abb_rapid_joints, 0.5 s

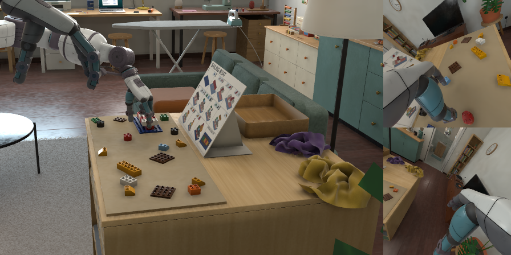R joints 108 66 -47 113 -102 101 -141, 632 -366 486, -1 -1 -100, 100 0 -1, 119, tips 21 -14 152, 30 130 154, 6 130 155. L joints 97 77 -85 96 101 -48 -28, 692 479 99, 0 2 -100, -78 63 1, 50, tips 22 -10 153, 21 -106 155, 9 -54 93. Torso joints 489. Base. Camera 909 -1314 736, -1 94 -35, 100 2 2
T_ROB_R: MoveAbsJ [108.0,66.0,-46.7,112.8,-102.2,100.9,-140.6], vmax, fine, tool0;
T_ROB_R: g_MoveTo 119.0;
T_ROB_R: Set_thumb [21.3,-13.6,151.9];
T_ROB_R: Set_index [29.9,129.6,153.6];
T_ROB_R: Set_middle [5.7,130.3,154.5];
T_ROB_L: MoveAbsJ [97.0,77.4,-84.9,95.9,101.4,-47.6,-27.8], vmax, fine, tool0;
T_ROB_L: g_MoveTo 50.2;
T_ROB_L: Set_thumb [21.7,-9.8,153.0];
T_ROB_L: Set_index [21.4,-106.4,154.5];
T_ROB_L: Set_middle [8.6,-54.3,92.8];
Set_torso [489.5];
Set_base [0.0,0.0,0.0];

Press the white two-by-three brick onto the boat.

T_ROB_R: MoveAbsJ [107.8,66.0,-46.8,112.9,-102.2,100.7,-140.6], vmax, fine, tool0;
T_ROB_R: Set_thumb [21.2,-13.5,151.9];
T_ROB_L: MoveAbsJ [97.2,64.5,-83.3,93.7,112.6,-60.9,-56.0], vmax, fine, tool0;
T_ROB_L: g_MoveTo 50.0;
T_ROB_L: Set_thumb [21.7,-10.2,153.0];
T_ROB_L: Set_index [21.4,-106.2,154.5];
T_ROB_L: Set_middle [8.6,-54.3,92.3];
Set_base [-0.1,-0.1,0.0];
